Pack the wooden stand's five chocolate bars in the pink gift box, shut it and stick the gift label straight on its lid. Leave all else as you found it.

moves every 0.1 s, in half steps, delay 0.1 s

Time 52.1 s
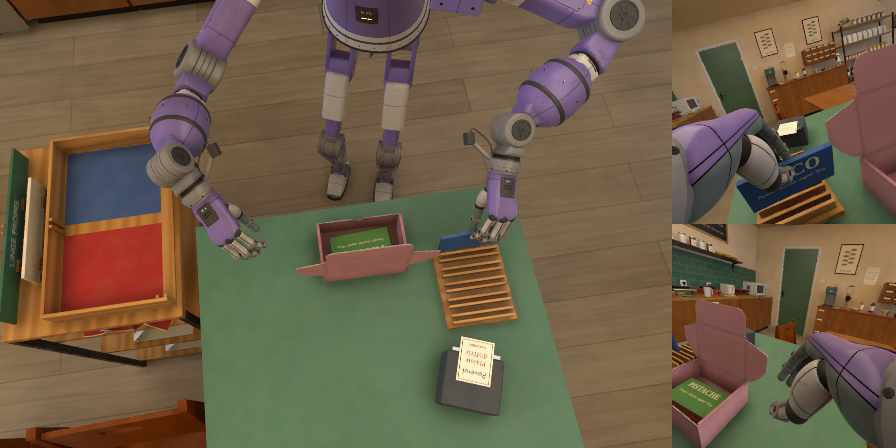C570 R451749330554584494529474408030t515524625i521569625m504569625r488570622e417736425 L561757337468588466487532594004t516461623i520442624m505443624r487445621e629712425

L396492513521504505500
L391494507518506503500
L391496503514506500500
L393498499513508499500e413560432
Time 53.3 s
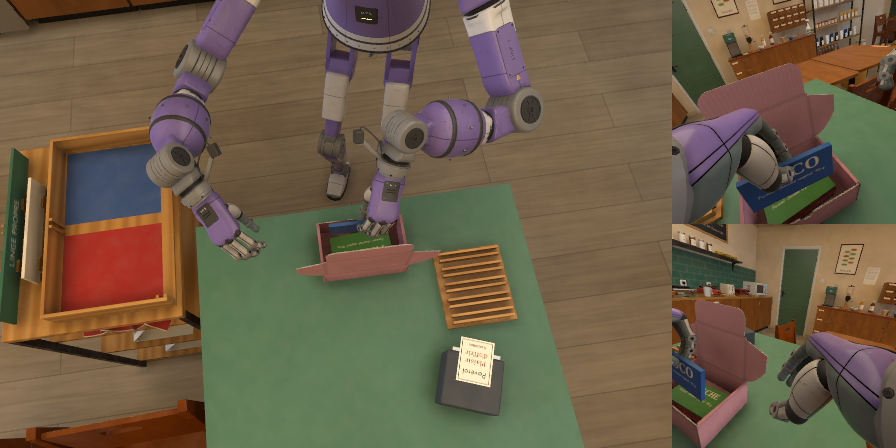C570 R450749330554584494529474408030t515524625i521569625m504569625r488570622e417736425 L505756340466594493498507600004t516461623i520442624m505443624r487445621e588739395

hold
hold
L499526497512500501500
L499552494520500502500r501500500
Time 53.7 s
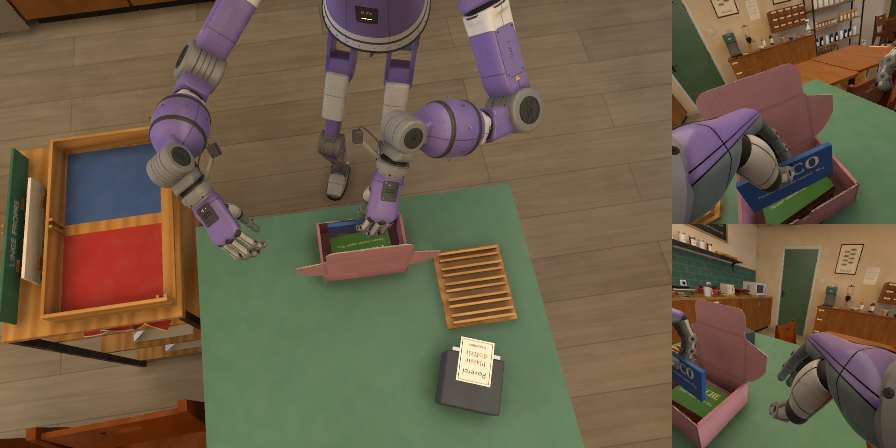C570 R451749330554584494529474408030t515524625i521569625m504569625r488570622e417736425 L505756340466594493498507600004t516461623i520442624m505443624r487445621e588739396

L499562494523500502500
L499554494522500500500
L499534497514500500500
hold
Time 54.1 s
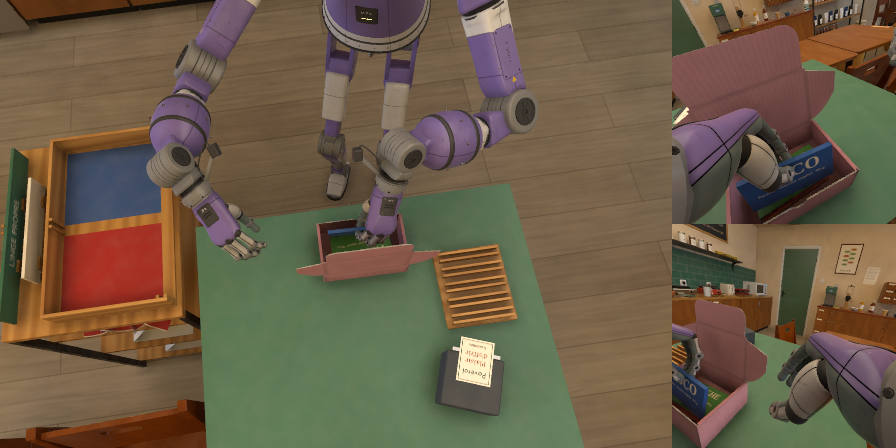C570 R451749330554584494529474408030t515524625i521569625m504569625r488570622e417736425 L505767340465594507498492600004t516461623i520442624m505443624r488444621e586741396

hold
hold
Rt500502500i500499500r500496500 L501504496t500494498i500504499m500501500
Rt501508498i500496499m500498499 L501506491t499500500i500501500m500501500
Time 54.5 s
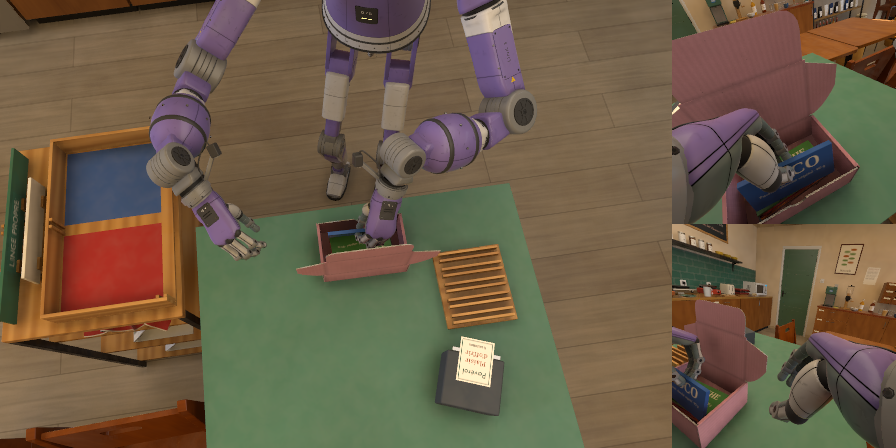C570 R451749330554584494529474408030t515524625i521569625m504569625r488570622e417736425 L505769340465593509498489599004t516461623i520442624m505443624r488444621e585741396

Rt500503500i500498500m500498500r500498500 L501506488t500501500i500499500m500499500r500499500
Rt500505499i500497500r500499500 L501508488498500499500t500502500i500499500m500498500r500498500
Rt501511497i500494498m500497499 L502510487496498499500t500502500i500498500m500497500r500497500
Rt500499500i500499500m500499500 L502510487493496500500t500503500i500498500m500497500r500496500
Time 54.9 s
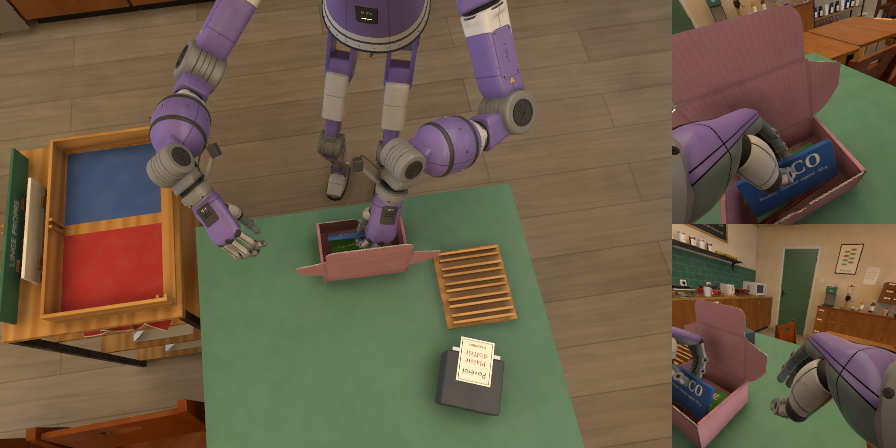C570 R451750330554584494529474408018t515532623i521564625m504567625r488566622e417736425 L506770337466594508497490600008t516463623i520439625m505441624r488442621e585741396

Rt500505499i500497499m500498499 L501510484493494500500t499511501i500490500m500491501r500490500
Rt499493502i500503501m500500501 L501510484493494500500i500490500r500490500
Rt500500501i500500501 L502508487486494500500t499508501m500493501r499492501
Rt500495501i500502501 L502506490477492498500t500504500i501498500
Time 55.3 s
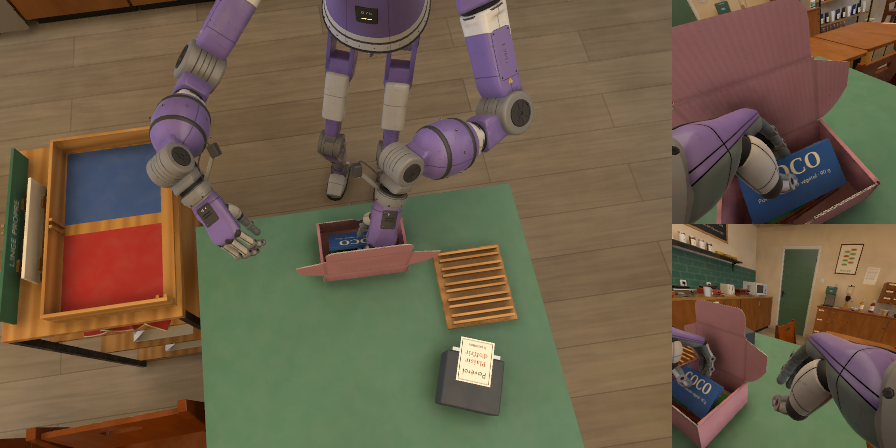C570 R451749330554584494529474408019t515531624i521565625m504566625r488566622e417736425 L506773333466594500493497600028t515473624i520429625m505432625r488432621e584743397

L500500493471492497500t500502500
R503498499 L501494498466492496500i501502501r500499500e505512518
R514486497496502502500 L505468506468494497500
R528470495494506505500 L520446516475498497500i500501500
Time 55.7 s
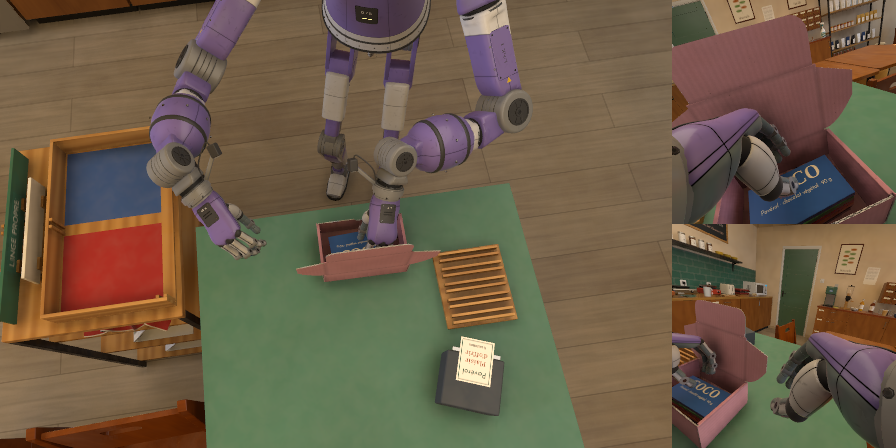C570 R452748330554584493529473408022t515529624i521565625m504566625r488566622e417736425 L507770332468592478488519597030t515475624i521430626m505431625r487430622e586745401

R539456493492510509500 L552450519483500500500
R545448492490512510500 L586472520490500500500
R550446491490512510500 L604490518494500501500e603460545
R553448490489512512500 L610496517e605444548
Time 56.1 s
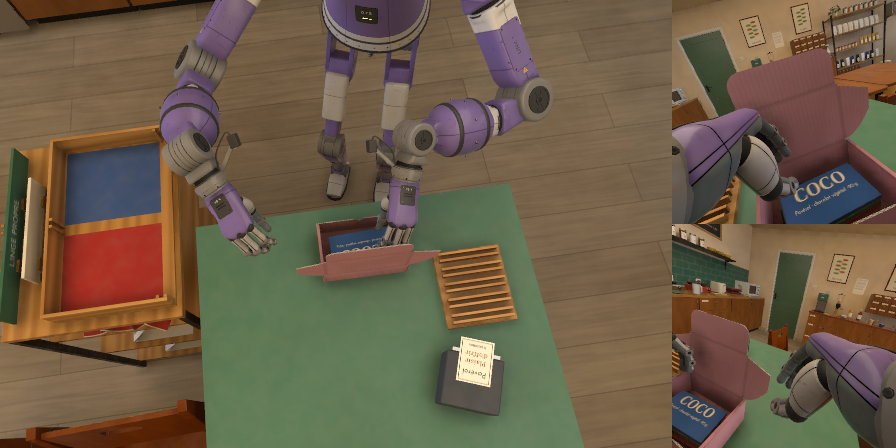C570 R460738328547587483524470408022t515529624i521565625m504566625r488566622e417735424 L522763336468590469488528595030t515475624i521431625m505431625r488430622e601740408

R555450487489514512500 L611500516499500502500e602434556
R560454483488514511500 L611502516499502502500e594422560
R564464481490512510500 L612502514496502502500e587412560
R566468478490512510500 L606498508492500502500e573406553
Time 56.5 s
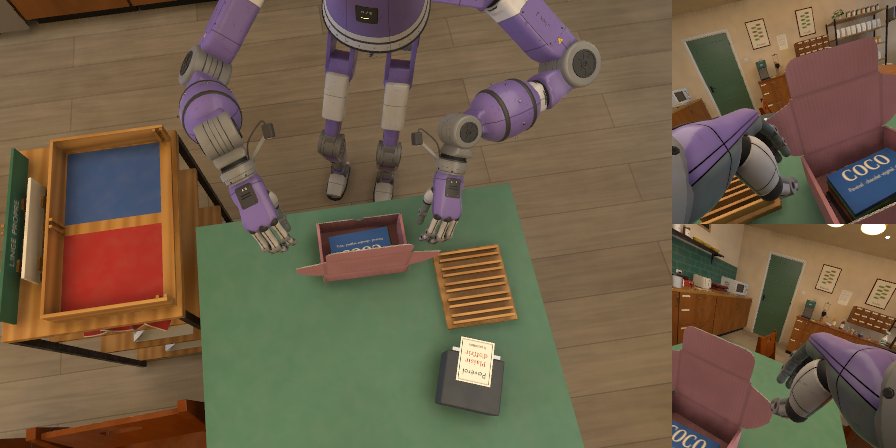C570 R472729324537589473518464408022t515529624i521565625m504566625r488566622e422733418 L545763339467589467488530595030t515475624i521431625m505431625r488430622e621725420

R568472476489512512500 L577490483482500497500e540442533
R568474476489512512500 L545480453472500495500
R566482478492512512500 L510480436466498493500
R566482482493510510500 L490478427463498494500
